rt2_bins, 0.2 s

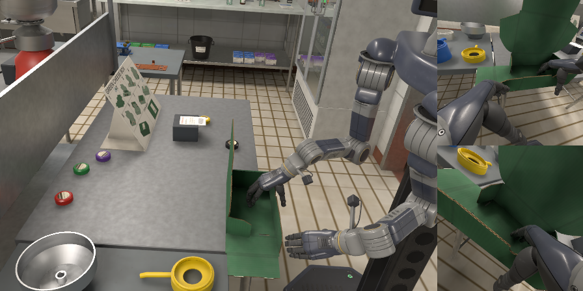R 404 0 16, 1 1 -100, 99 10 1, 96, tips 15 -12 123, 21 106 124, 4 107 125, -13 107 122, -28 103 103. L 302 194 57, -2 -67 -74, -99 -7 9, 96, tips 15 12 123, 21 -106 124, 4 -106 125, -12 -107 122, -28 -104 102. Base. Camera 588 966 840, 0 -85 -53, -100 -3 6

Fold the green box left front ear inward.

0 129 128 128 128 128 128 0 128 128 128 128 128 128 128 128 128 128 128 128 128 128 128 146 123 127 131 126 125 1 128 128 128 128 128 128 128 128 128 128 128 128 128 128 128 128 128 128
